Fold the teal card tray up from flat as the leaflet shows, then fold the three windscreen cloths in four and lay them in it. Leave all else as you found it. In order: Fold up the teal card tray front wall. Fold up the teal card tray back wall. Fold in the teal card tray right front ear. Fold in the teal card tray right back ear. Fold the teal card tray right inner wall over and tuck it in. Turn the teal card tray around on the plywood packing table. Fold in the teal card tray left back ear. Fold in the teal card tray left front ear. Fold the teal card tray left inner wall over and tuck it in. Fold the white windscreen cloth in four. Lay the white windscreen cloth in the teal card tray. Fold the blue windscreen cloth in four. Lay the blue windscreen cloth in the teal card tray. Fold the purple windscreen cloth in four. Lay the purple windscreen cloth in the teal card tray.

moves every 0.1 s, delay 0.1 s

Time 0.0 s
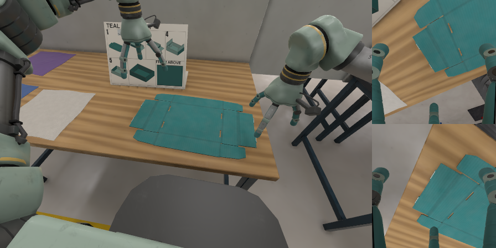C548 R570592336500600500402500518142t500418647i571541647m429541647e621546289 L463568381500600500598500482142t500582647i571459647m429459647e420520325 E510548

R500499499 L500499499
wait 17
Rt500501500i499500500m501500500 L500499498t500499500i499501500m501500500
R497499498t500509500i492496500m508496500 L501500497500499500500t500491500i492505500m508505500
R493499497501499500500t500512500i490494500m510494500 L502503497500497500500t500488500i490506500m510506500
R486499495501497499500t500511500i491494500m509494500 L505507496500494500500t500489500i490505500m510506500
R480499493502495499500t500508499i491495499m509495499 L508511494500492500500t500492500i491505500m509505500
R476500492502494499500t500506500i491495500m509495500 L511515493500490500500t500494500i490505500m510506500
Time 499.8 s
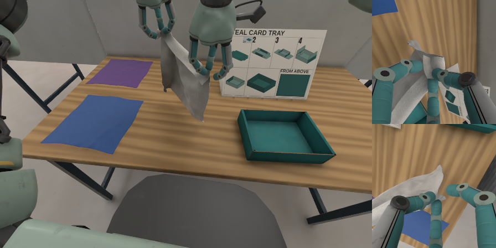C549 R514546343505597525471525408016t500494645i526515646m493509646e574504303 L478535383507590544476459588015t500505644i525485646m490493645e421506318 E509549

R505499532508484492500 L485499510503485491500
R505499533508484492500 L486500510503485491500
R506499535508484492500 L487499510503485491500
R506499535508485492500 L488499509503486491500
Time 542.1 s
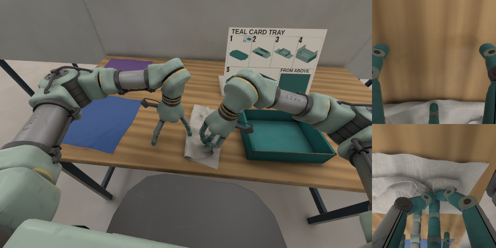C549 R519607325474596503437485424000t500495647i510506647m495504648e601563303 L482610341487599502462493592142t500582646i571459647m429459647e421555329 E509549

R513501495501500502500
R513502495
R513502494500500502500
R513502494 Lm501500500
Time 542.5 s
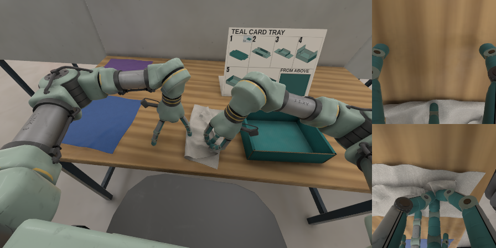C549 R523608324472596504437485424000t500495647i510506647m495504648e605565300 L482610341487599502462493592142t500582646i571459647m429459647e421555329 E509549

R512502494500500502500
R512501495
R509501496
R507500497500500501500
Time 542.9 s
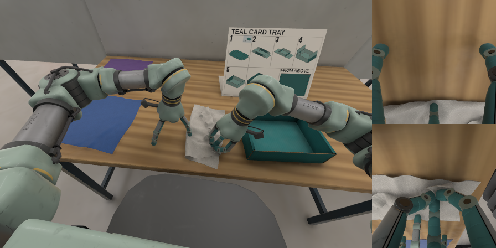C549 R527609323470595504437484424000t500495647i510506647m495504648e609566297 L482610341487599502462493592142t500582646i571459647m429459647e421555329 E509549

hold
hold
Lm501501500
hold
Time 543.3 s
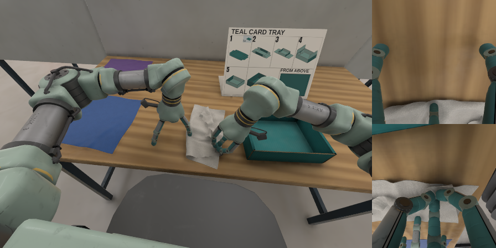C549 R528609323469595504438483424000t500495647i510506647m495504648e610566296 L482610341487599502462493592142t500582646i571459647m429459646e421555329 E509549

R500499499
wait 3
R500499499
R501499499
Lm502500501
hold
hold
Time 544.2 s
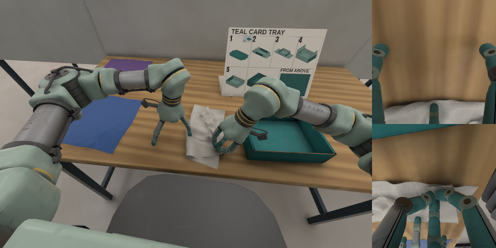C549 R528609322469595504438483424000t500495647i510506647m495504648e611566296 L482610341486599502462493592142t500582646i571459647m429459646e421555329 E509549

hold
Rt500518488i476486483m523486481 L499500499
Rt500505495i488493492m510494491 L499501499
R500499499t500490499i503501498m494503497
Rt500485500i508505500m488507499
R501500498t500485500i509507500m486508500 Lm502501501
Ri507505501m490506501
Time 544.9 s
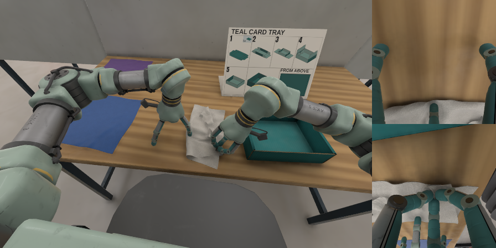C549 R528609322469595504438483424014t500484646i513507646m488507645e611566296 L482610341487599502462493592142t500582646i571459647m429459646e421556329 E509549

R502500498t500498500m496502501
R502500498i500500501 Lm502501502
R503500498
R503499498
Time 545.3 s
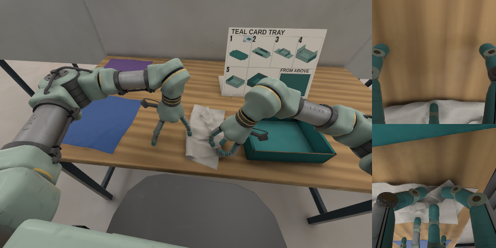C549 R529610322469595504437483424026t500479646i518510647m482511647e611566295 L482610341487599502462493592142t500582646i571459647m429459647e421556329 E509549

R504499497
R505499497
R507500496 Lm502501500
R508500496
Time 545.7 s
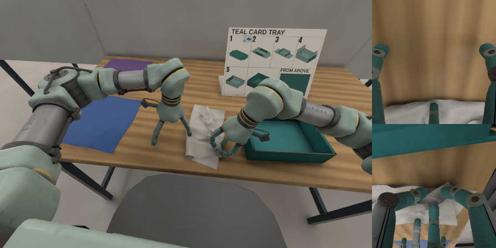C549 R530610322469595504437483424025t500479646i518510647m482510647e613566294 L482610341487599502462493592142t500582646i571459647m429459647e421556329 E509549

R510499496
R511499496
R511499496
R510498496
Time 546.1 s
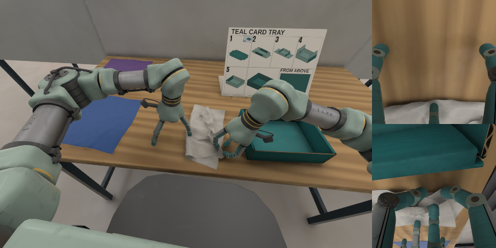C549 R533610321469595504438483424025t500479646i517510647m482510647e615566292 L482610341487599502462493592142t500582646i571459647m429459646e421556329 E509549

R510497496
R509495497
R508494497
R506492498
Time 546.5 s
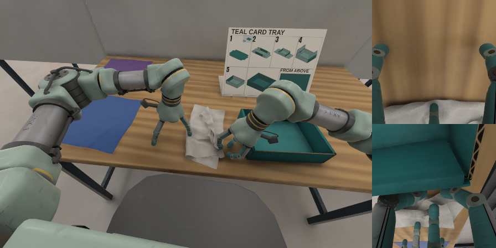C549 R536609320469595504438483424025t500479646i518510647m482510647e618566290 L482610341487599502462493592142t500582646i571459647m429459646e421556329 E509549

R505490498
R503487498
R503484498
R502482499
